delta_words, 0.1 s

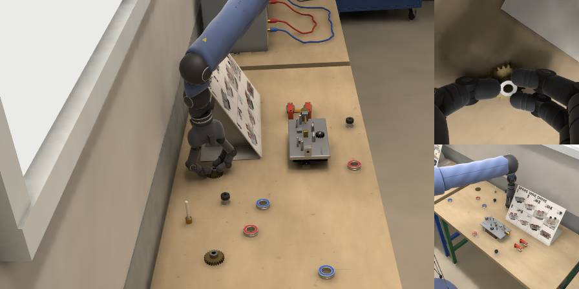R -103 1110 1657, 10 99 3, 90 -10 42, 10, tips 0 -19 158, 15 14 159, -15 15 159. Base. Camera 1124, -4 52 85, 100 8 0

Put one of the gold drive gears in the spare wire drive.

R up 1 near 1 close 10t500509495i500494497m500492496 B500500500
